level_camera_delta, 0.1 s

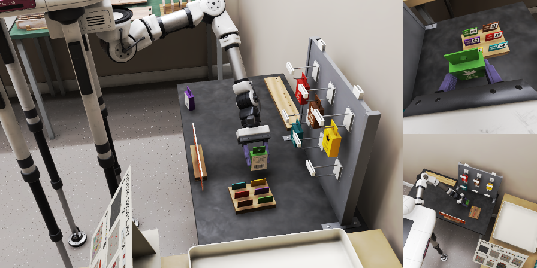R 153 979 1069, 13 63 -77, -99 -1 -17, 56. Base. Camera 1769, -3 62 78, 100 5 0

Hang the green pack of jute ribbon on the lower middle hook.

R510463495505485506495 B500500500
